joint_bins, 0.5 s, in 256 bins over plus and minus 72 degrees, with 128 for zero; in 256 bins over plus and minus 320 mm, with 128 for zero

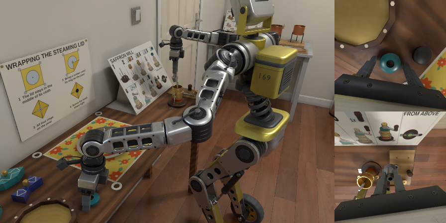R joints 80 20 -73 87 79 -102 38, 472 -57 151, 1 1 -100, 46 -89 0, 18. L joints 127 118 -124 67 -103 73 -9, 175 731 20, 14 10 -98, 60 -80 0, 72. Torso joints 372. Base. Camera -379 1035 645, 56 -68 -48, -77 -64 1

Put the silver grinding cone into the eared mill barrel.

151 111 118 134 151 131 155 0 129 128 128 128 127 129 128 166 128 128 128 128
